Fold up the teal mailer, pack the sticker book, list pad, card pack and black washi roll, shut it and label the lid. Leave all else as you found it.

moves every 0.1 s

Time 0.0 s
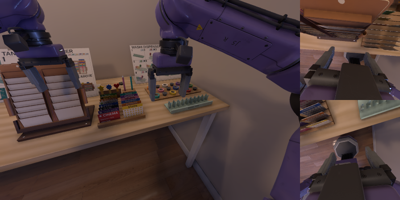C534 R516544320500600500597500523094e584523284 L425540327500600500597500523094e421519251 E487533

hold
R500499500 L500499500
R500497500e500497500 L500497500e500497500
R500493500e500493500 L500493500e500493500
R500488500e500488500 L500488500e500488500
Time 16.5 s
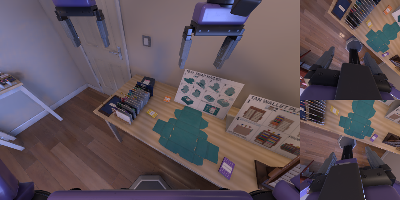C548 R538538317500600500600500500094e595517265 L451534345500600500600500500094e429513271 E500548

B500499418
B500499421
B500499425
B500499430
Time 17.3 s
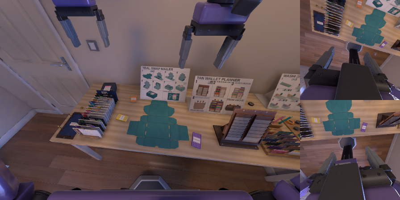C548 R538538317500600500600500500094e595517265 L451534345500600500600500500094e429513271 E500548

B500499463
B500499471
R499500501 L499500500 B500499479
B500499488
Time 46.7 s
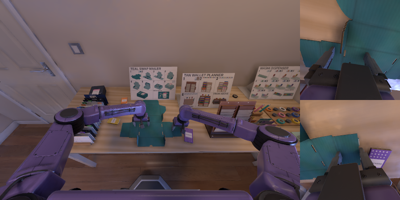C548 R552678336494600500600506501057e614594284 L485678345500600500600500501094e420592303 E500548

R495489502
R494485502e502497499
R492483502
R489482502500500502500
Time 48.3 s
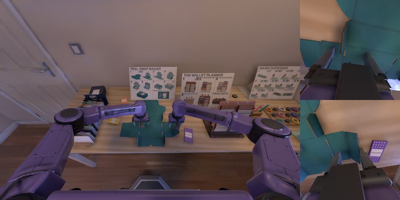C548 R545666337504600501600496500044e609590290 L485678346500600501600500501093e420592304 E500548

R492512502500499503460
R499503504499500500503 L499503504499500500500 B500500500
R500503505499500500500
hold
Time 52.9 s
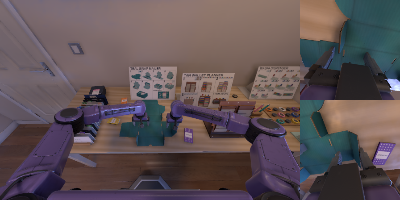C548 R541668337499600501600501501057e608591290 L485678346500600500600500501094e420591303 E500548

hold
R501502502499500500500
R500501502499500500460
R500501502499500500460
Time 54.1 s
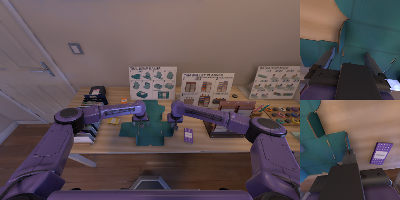C548 R542668337500600501600500501002e608590290 L485678346500600500600500501093e420591303 E500548

R493475501
R486471501e497489505
R480470501e494490507
R473472501e488491511
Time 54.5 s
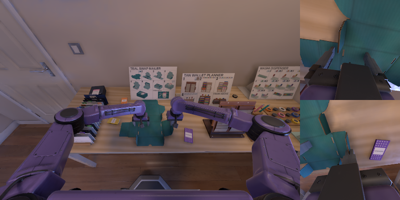C548 R540659337500600501600500501002e608587291 L485678346500600500600500501093e420591303 E500548

R467475501e483492514
R465482501
R465488501
R474494501
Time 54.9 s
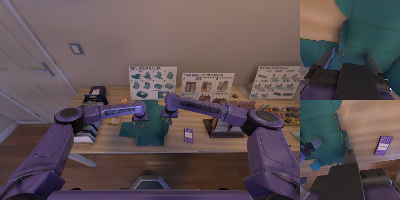C548 R530652337500600501600500501002e602584296 L485678346500600500600500501093e420591303 E500548

hold
hold
hold
hold
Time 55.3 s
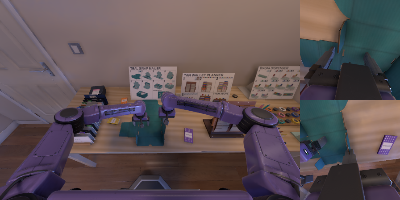C548 R527652337499600501600501501002e600584297 L485678345500600500600500501093e420591303 E500548

R498501501500500501528
R498499501
R501488500500497501500
R506476498500493500500e508491496
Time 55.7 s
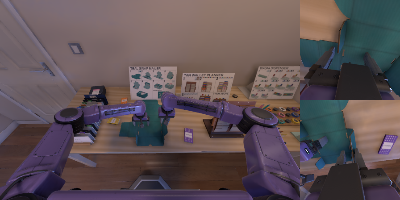C548 R526651336499600501600501501030e600583297 L485678346500600500600500501093e420591303 E500548

R507469485499481500500e515488492
R505471470499469500540e517491490
R500483451499455500500e518498488
R496498439500446499500e516508488
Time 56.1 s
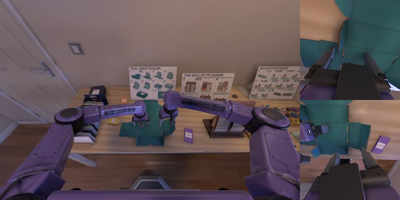C548 R528642329498600501596502527070e605581295 L485678346500600500600500501093e420591303 E500548

R492516433500440499500e511517490
R491530432499437499500e506524492
R491540435499437500500e502531492
R492545440499438500500e500534492
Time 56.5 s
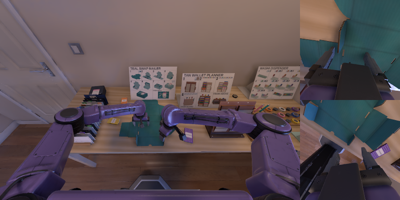C548 R525649309499600500562500579070e607587292 L485678346500600500600500501093e420591303 E500548

R494545450499442500500e499533492
R497543461499448500500e498531491
R498539474499462500500e498526492
R500535485499476500500e499522492
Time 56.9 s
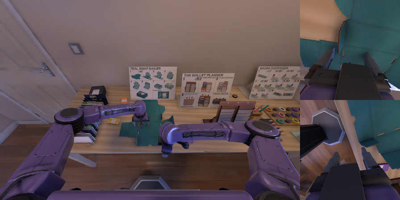C548 R524662295500600499510501599070e607596289 L485678346500600500600500501093e420592303 E500548

R500530494500488500500
R501525499
R500520502
R500515504
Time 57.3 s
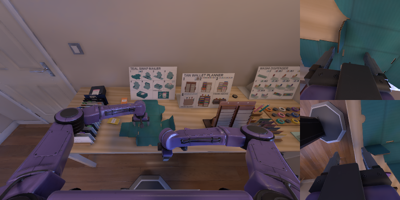C548 R524670293500600499499501600070e606601288 L485678346500600500600500501093e420592303 E500548

R500510508
R500505512
R500498514
R500493514
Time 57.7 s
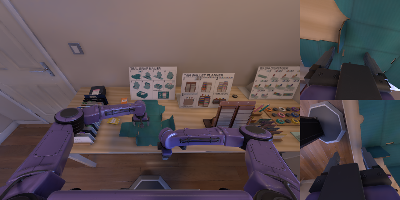C548 R524672295500600499499501600069e606601288 L485678346500600500600500501093e420592303 E500548

R500488514e501495502
R500485517
R500483521 L500509499
R499483525
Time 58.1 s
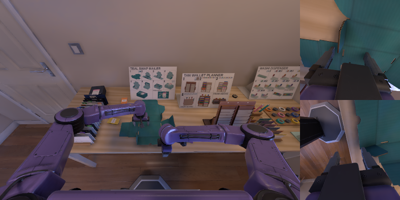C548 R524668299500600498500502600069e606599289 L485678346500600501600500502093e420592304 E500548

R499484528
R499487531
R499492533e497497504
R499497534
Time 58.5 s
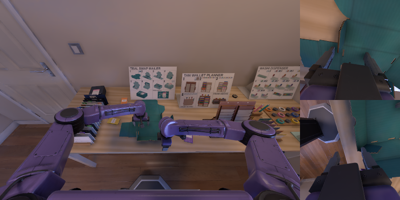C548 R523663306500600499500501600069e605596291 L485678346500600501600500502093e420592304 E500548

R500502532
R500505529
R499500522
R497492513
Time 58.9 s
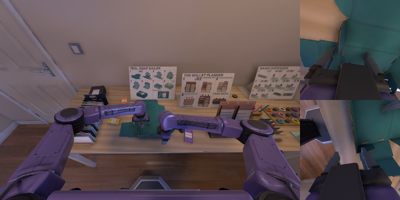C548 R523663314500600500499500600070e603596292 L485678346500600501600500502093e420591303 E500548

R489488503
R480488496500500500482e488498509
R472499491502500500500
R468512491505500500500
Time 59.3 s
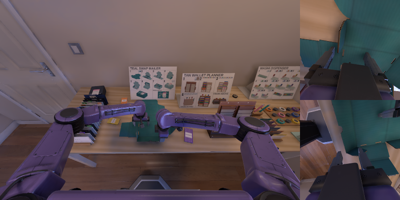C548 R519660314500600500500500600052e600595295 L485678346500600501600500502093e420591303 E500548

R472523494508500500500
R478529498509500501500
R486529501509500501500e488518499
R493526504508500501500e494517496
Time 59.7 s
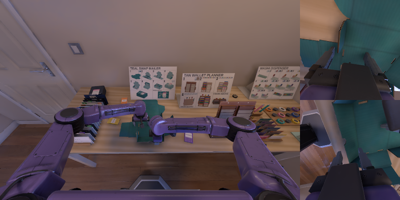C548 R511667312500600508500492600052e594599296 L485678345500600501600500502093e420591303 E500548

R497518508e497512497
R499509512e498507498
R500501514
R500495514
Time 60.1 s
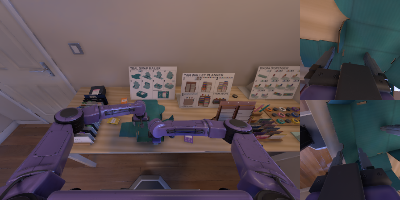C548 R510671315499599513500487599052e593602296 L485678346500600501600500502093e420591303 E500548

R500493514499500500500
R500492514498500500500
R500494514496500500500
R500496513495500500500
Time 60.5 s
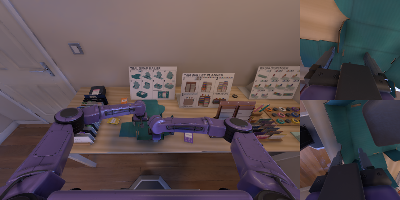C548 R510669318499599511499489599052e592601297 L485678346500600501600500502093e420591303 E500548

R500499510495500500500
R500502507495500500500
R500503505 L500506499
R500503504498500500460 L500504499
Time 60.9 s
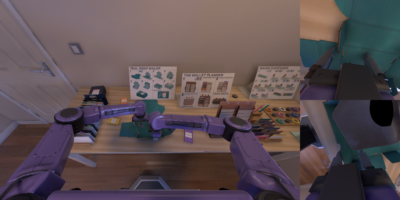C548 R510668320499600506499494600052e591600297 L485678346500600501600500502093e420591303 E500548

R500502503499500500460 L500503499
R500502503500500500460
R501502502500500499481
hold
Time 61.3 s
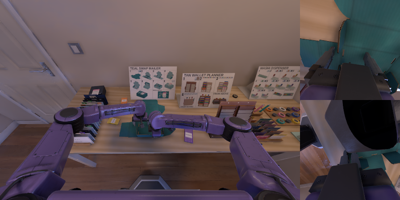C548 R510669320499600505499495600013e591600297 L485678345500600500600500502093e420591303 E500548

hold
hold
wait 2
R501503501
R501506501
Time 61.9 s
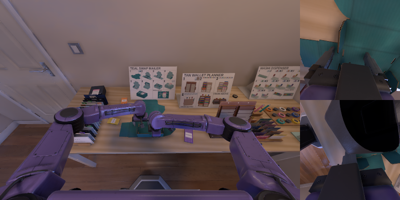C548 R510669320499600505499495600003e591600297 L485678345500600500600500502094e420591303 E500548

hold
hold
hold
R501507501 L498499499
L496494499500500500500
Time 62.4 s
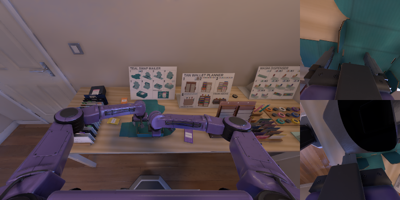C548 R510669321499600505499495600003e591600297 L485678345500600500600500501094e420591303 E500548

L496482499e489492498
L497470501500500499460
L500465502500500496460
L502465504500500492460
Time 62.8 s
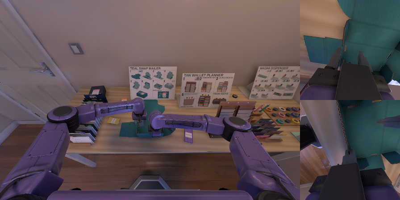C548 R510669321499600505499495600003e591600297 L484670345502600501600498501041e417588303 E500548

L503466511500500487460
L500467520499500485461e481496493
L494475537499500487500e491501496
L487485550e505505501
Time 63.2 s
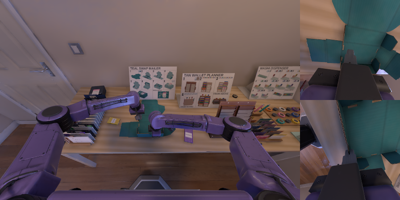C548 R511669321499600506499494600003e591600298 L484660351516599501599484501000e411585301 E500548

L483495556e517506506
L483501553500500499500e522506507
L486507542e521507506
L490513531
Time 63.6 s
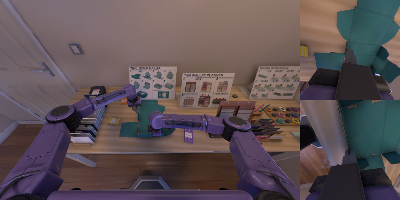C548 R510669321499600505499495600003e591600297 L479660366518598500598482501000e417587303 E500548

L494517518
L496519509
L498518504
L499516501
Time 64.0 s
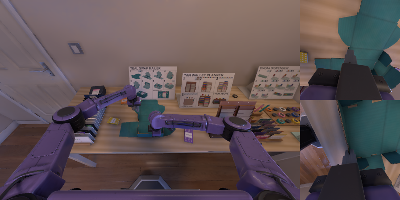C548 R510669321499600505499495600003e591600297 L478665369517598500598483501000e420590304 E500548

L500513497
L500509492
L500501488
L500493485
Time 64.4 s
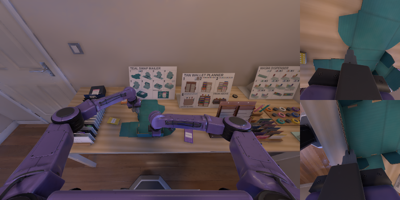C548 R510669321499600505498495600003e591600297 L478666367518598501598482501000e419590303 E500548

L501489480e481495494
L501488475
L501489471
L501492469
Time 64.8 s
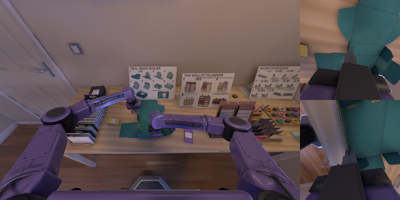C548 R510669321499600505498495600003e591600297 L478663360517598501598483501000e413588301 E500548

L501496467
L500495472
L500499474
L501501476e485500492
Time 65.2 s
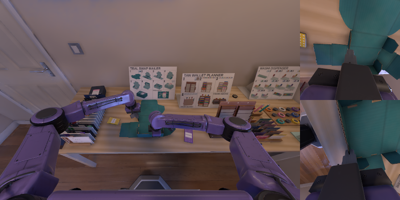C548 R511669321499600505498495600003e591600297 L478661352517598501598483501000e407586299 E500548

L501504479
L501505481
L500506481
L500506480
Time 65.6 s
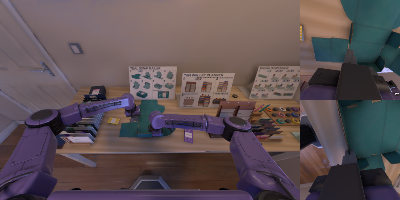C548 R510669321499600505498495600003e591600297 L478662345517598501598483501000e404586297 E500548

L500506480
L500507481
L500510482
L500511483
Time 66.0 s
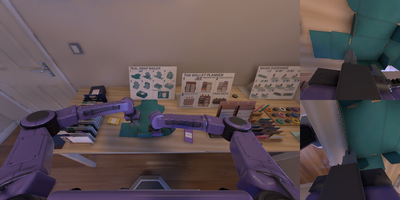C548 R511669321499600505498495600003e591600297 L478664339517598501598483501000e401586296 E500548

L501509486
L501507490
L502506495e499506498
L503507498
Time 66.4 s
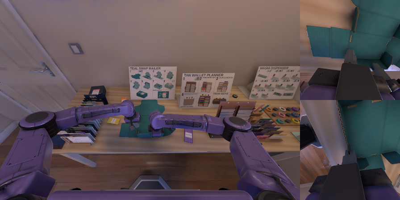C548 R510669321499600505498495600003e591600297 L479665336517598501598483501000e400586295 E500548

L504510498
L504512498
L502512498
R500507500500501500519
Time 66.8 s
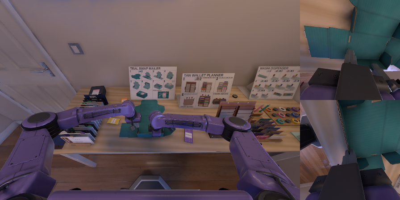C548 R510669321499600505498495600005e591600297 L480666336518598502598482501000e401588295 E500548

hold
L500508499
hold
R500498501
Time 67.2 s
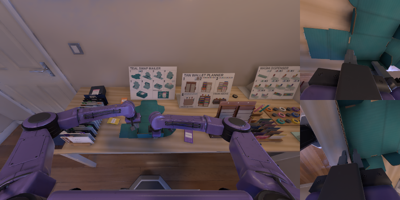C548 R510670320499600505499495600022e591601297 L480667336518598501598482501000e401588295 E500548

R500493501
R500485501e502495501
R500473501e503489503
R501464501500502500500e504484504
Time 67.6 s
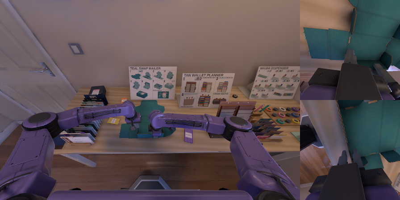C548 R511666320499600505499495600022e591599297 L480667336518598501598482501000e401588295 E500548

R507460504499510500500e508478504
R515461507497520500500e514476501
R525461511495531501500e519472498
R533462513494539501508e525470494
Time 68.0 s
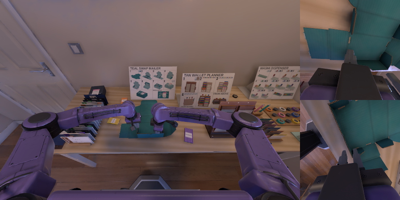C548 R515653322499600503519498598022e595592298 L480667336518598501598482501000e401588295 E500548

R537467516496544503500e531474488
R540475519499547504500e534480483
R543484521502548505500e536487478
R545491523503548506500e536489475
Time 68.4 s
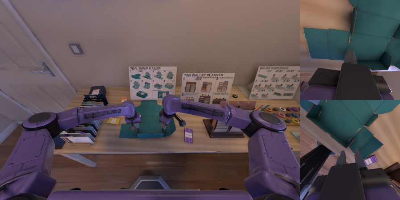C548 R527646327496600503563500578030e605585294 L480667336518598501598482501000e401588295 E500548

R547494524504548506500e534493473
R548497525505547506500e533495471
R551501527506546509500
R554505529508544511500
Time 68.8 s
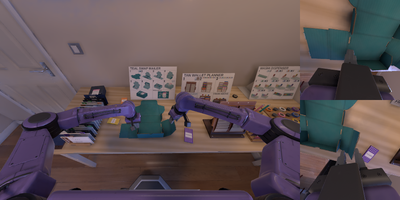C548 R542645335492599511592504538030e615584285 L480667336518598501598482501000e401588295 E500548

R554509529510539513500
R549513527510534513500
R537519520508524510500
R525523514505515506500
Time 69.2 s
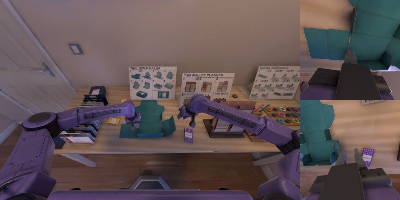C548 R556649342485596524599514506030e624584274 L480667336518598501598482501000e401588295 E500548

R513525508e504511491
R506523505e500511497
R502520502e499509499
R501517501
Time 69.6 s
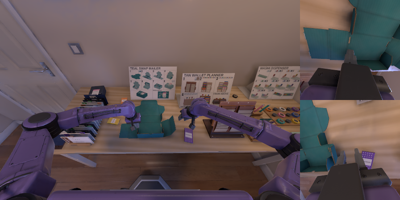C548 R558655344485595526599515502030e625587271 L480667336518598501598482501000e401588295 E500548

hold
R500507501
hold
hold
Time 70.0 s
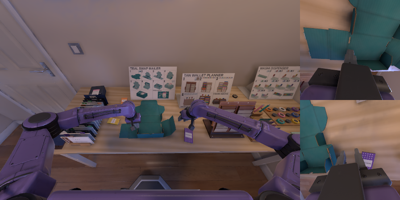C548 R558658344485595526599515502030e625588272 L480667336518598501598482501000e401588295 E500548

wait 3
R500500500
hold
R500500500
hold
hold
R500490500
R499480500500499500500
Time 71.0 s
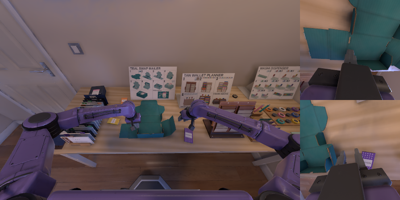C548 R558657343485595526599515502030e625587272 L480667336518598501598482501000e401588295 E500548

R493467497498495498500
R485462492495488496500
R469468485490478491500
R456480478485468486500e470494542
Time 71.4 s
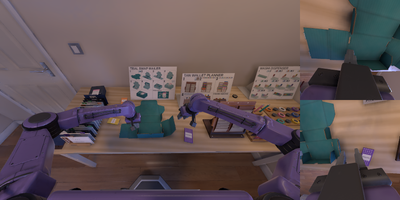C548 R553646341487597519598511514030e624584274 L480667336518598501598482501000e401588295 E500548

R447491474484460484500e458498551
R445498472485455485500e456501548
R448501473490451489500e461503538
R452504474495449493500e466507529
